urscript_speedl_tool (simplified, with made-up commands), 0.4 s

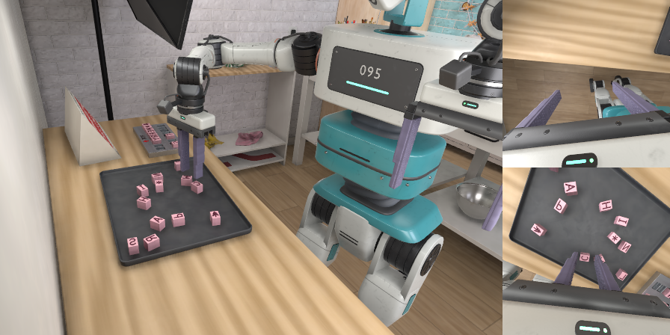R -131 453 808, -1 100 1, -75 -1 66, 42. L 304 275 443, 0 100 0, -68 0 73, 128. Base. Camera 530, 3 48 88, 100 -6 0

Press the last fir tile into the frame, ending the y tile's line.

right: speedl(in_tool([0.075, -0.252, 0.015, 0.02, -0.01, 0.99]), a=5)
right: rq_move(172)
left: speedl(in_tool([0.000, 0.000, 0.000, 0.00, 0.00, 0.00]), a=5)
left: rq_move(0)
set_base([0.000, 0.000, 0.000])
